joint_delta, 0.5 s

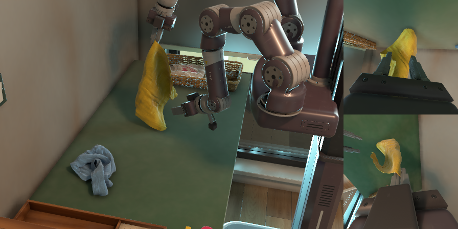R joints -6 19 20 89 0 37 -83, 532 -145 1121, 27 2 -96, 96 -3 27, 6. L joints -34 43 51 102 -2 -74 -1, 403 -48 908, 69 -50 -53, 59 81 0, 48. Torso joints 800. Base. Camera 127 1312 1744, 19 -83 -53, -97 -24 2

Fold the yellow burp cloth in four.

R500500500500500500500497 L620471473513268556449496 B500500500
